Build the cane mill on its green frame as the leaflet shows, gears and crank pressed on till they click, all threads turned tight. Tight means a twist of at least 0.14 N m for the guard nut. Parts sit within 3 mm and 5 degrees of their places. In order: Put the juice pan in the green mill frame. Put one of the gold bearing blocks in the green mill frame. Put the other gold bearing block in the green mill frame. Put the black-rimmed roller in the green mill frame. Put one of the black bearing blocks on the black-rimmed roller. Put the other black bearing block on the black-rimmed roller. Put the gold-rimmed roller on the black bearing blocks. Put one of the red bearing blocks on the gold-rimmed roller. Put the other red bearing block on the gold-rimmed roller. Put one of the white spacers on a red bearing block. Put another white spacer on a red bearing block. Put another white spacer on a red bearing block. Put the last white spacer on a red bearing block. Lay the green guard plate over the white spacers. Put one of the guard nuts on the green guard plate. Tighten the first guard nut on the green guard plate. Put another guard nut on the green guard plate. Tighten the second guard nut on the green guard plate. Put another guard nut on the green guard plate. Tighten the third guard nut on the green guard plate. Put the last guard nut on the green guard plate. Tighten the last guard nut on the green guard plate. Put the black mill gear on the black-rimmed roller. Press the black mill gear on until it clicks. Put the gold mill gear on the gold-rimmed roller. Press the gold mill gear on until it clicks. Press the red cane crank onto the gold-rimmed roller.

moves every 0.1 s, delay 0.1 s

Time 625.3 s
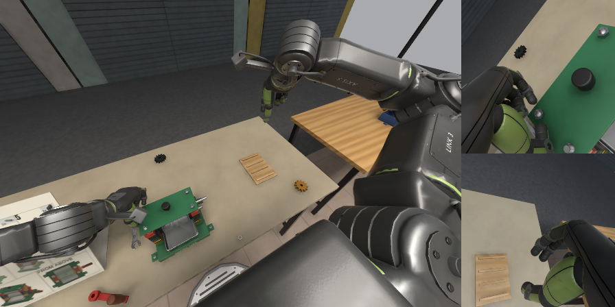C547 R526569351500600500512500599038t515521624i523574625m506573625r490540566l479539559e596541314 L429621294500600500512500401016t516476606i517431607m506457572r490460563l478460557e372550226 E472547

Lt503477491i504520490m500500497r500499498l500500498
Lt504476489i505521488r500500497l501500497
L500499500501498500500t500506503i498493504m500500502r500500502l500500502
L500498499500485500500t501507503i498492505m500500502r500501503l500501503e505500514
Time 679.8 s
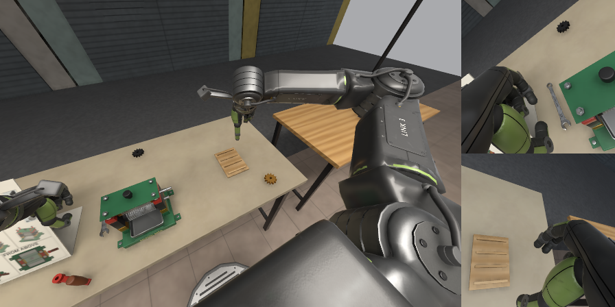C547 R502590356500600499504501600070t515504624i523589625m506589625r490540566l479539559e581542325 L393598283500600500557500418014t517474606i517431608m506457574r490460566l479461559e369550196 E472547

R452540509501496500500 L473448479499475501500
R452540509500495500500 L474451480499476500500
R452541509500495501500 L477456482500479500500
R453540509501496501500 L483467486500484501500
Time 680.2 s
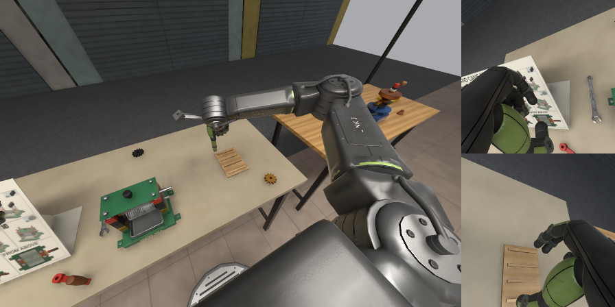C547 R481608360501600499497501600070t515504624i523589625m506589625r490540566l479540559e561548333 L382576274500600500582500443014t517474606i517432607m506457574r490460566l479461559e371544192 E472547

R453539509501496501500 L490479491499490501500
R452540509501495501500 L496489496499495500500
R452540509501495501500
R455537509501496501500
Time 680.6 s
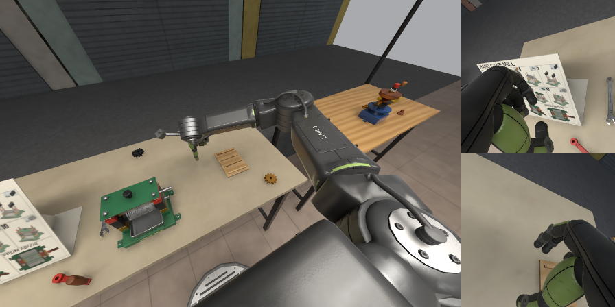C547 R460626364501600499491501600070t515504624i523589625m506589625r490540566l479540559e540558335 L378569271500600500589500455014t517474606i517432607m506457574r490460566l479461559e371542192 E472547

R459534509501496501500
R469525507
R481515504501498501500
R493506502
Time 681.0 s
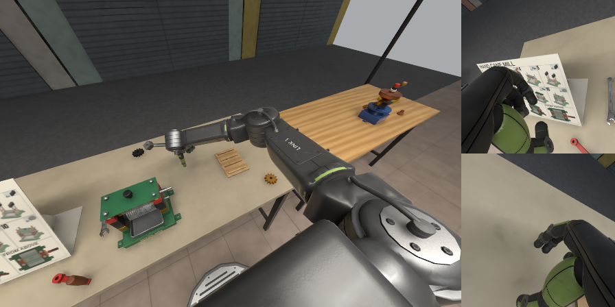C547 R443640367500600500486500599070t515504624i523589625m506589625r490540566l479540559e522568330 L378569271500600500589500455014t517474606i517432607m506457574r490460566l479461559e372542192 E472547

R500501501
hold
hold
hold
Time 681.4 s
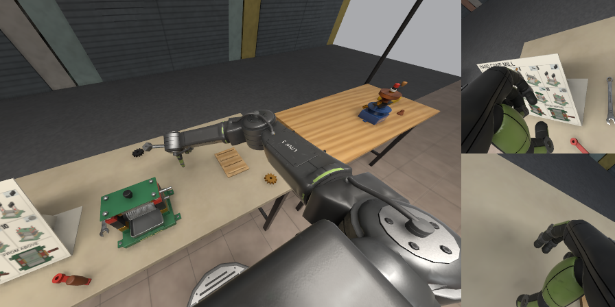C547 R442641368500600500485500599070t515504624i523589625m506589625r490540566l479540559e519569329 L378569271500600500589500455014t517474606i517432607m506457574r490460566l479461559e371542192 E472547

hold
R502498500 L502499500
R503498500
hold
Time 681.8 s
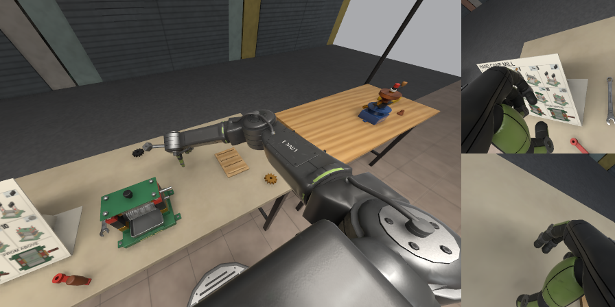C547 R442641368500600500485500599070t515504624i523589625m506589625r490540566l479540559e519569329 L378569271500600500589500455014t517474606i517432607m506457574r490460566l479461559e371542192 E472547

hold
hold
hold
B505505500
B513513500
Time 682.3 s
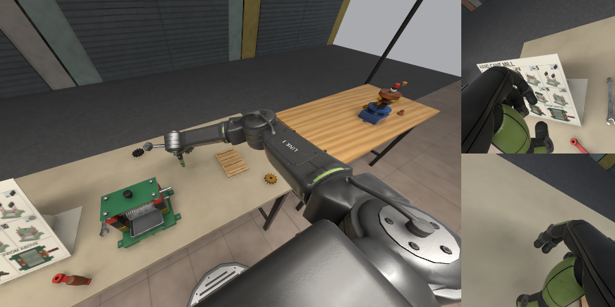C547 R442641368500600500485500599070t515504624i523589625m506589625r490540566l479540559e519569329 L378569271500600500589500455014t517474606i517432607m506457574r490460566l479461559e371542192 E472547

B522522500
B530530500
B537536499
B541540499
